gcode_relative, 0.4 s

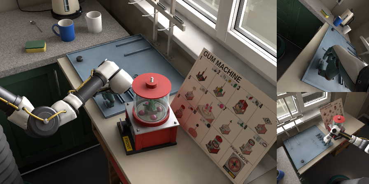R 452 -404 14, 3 5 -100, 50 87 6, 8, tips 17 30 106, 18 64 108, 7 43 74, -10 40 66, -21 39 60. Base. Camera -347 -1048 969, 64 39 -66, 53 -85 0

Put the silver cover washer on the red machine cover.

G91 G1 X-0.1 Y-0.3 Z0.0 A0.0 B0.0 C0.0 S0.0
M100 (thumb) 0.6 5.8 -0.6
M100 (index) 0.7 -9.3 0.1
